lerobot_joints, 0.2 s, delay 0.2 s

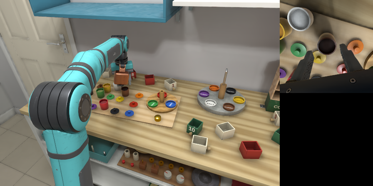R joints 5 9 91 0 80 162, 747 -54 85, 0 0 -100, 23 -97 0, 55. Camera -154 -244 641, 82 10 -57, 8 -100 -6
{"j1.pos": 4.6, "j2.pos": 9.0, "j3.pos": 90.7, "j4.pos": 0.2, "j5.pos": 80.1, "j6.pos": 161.8, "grip.pos": 50}

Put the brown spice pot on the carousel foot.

{"j1.pos": 4.7, "j2.pos": 9.3, "j3.pos": 92.7, "j4.pos": 0.2, "j5.pos": 77.9, "j6.pos": 161.7, "grip.pos": 50}
